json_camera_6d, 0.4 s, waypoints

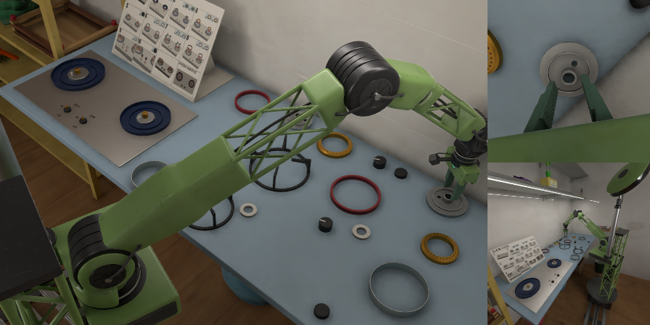R 611 88 1583, 0 72 70, -15 -69 71, 42. Base. Camera 2077, 0 -72 -70
{"arm": {"position": [0.611, 0.088, 1.583], "rotation": [-0.988, 0.105, -0.111, -0.153, -0.689, 0.709], "gripper": 0.042}, "base": [0.000, 0.000, 0.000]}

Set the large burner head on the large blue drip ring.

{"arm": {"position": [0.610, 0.106, 1.600], "rotation": [-0.988, 0.099, -0.116, -0.153, -0.690, 0.708], "gripper": 0.042}, "base": [0.000, 0.000, 0.000]}
